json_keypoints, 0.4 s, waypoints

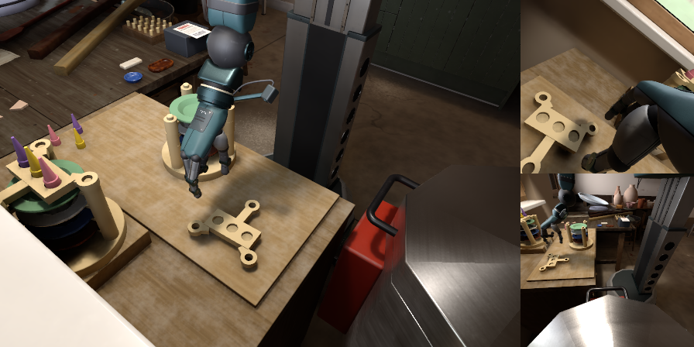R 596 129 839, -1 14 -99, 100 1 0, 41, tips 15 7 124, 15 82 125, 6 44 74. Camera 912 448 1294, -60 -40 -70, -60 80 5
{"arm": {"points": [596.7, 112.3, 958.1, 565.7, 128.4, 839.4, 626.3, 129.2, 839.1], "thumb": [15.0, 7.0, 124.4], "index": [14.8, 81.6, 125.3], "middle": [5.7, 43.6, 74.2]}}

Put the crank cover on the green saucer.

{"arm": {"points": [602.2, 122.9, 933.7, 572.9, 138.9, 814.7, 631.5, 140.0, 814.9], "thumb": [15.1, 9.7, 124.3], "index": [14.7, 83.5, 125.3], "middle": [6.2, 43.7, 75.2]}}
